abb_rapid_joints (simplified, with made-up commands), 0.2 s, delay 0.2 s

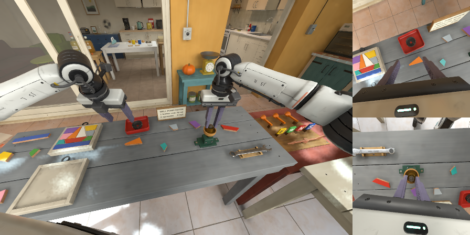R joints 90 10 -84 63 -92 95 -141, 556 -51 128, 0 0 -100, -23 97 0, 27. L joints 72 68 -59 120 -106 97 59, 461 333 168, 33 8 -94, 22 -98 -1, 80. Torso joints 393. Base. Head 13 42. Camera 152 19 509, 73 17 -67, 23 -97 0
T_ROB_R: MoveAbsJ [90.3,10.0,-84.4,62.6,-92.2,95.3,-140.8], v10, fine, tool0;
T_ROB_R: g_MoveTo 27.2;
T_ROB_L: MoveAbsJ [72.4,68.2,-58.6,120.4,-106.1,96.8,59.5], v10, fine, tool0;
T_ROB_L: g_MoveTo 80.4;
Set_torso [392.7];
Set_base [0.0,0.0,0.0];
Set_head [13.0,41.8];

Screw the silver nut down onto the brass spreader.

T_ROB_R: MoveAbsJ [90.3,10.0,-84.4,62.6,-92.2,95.3,-140.7], v10, fine, tool0;
T_ROB_R: g_MoveTo 12.2;
Set_base [-0.2,0.0,0.0];
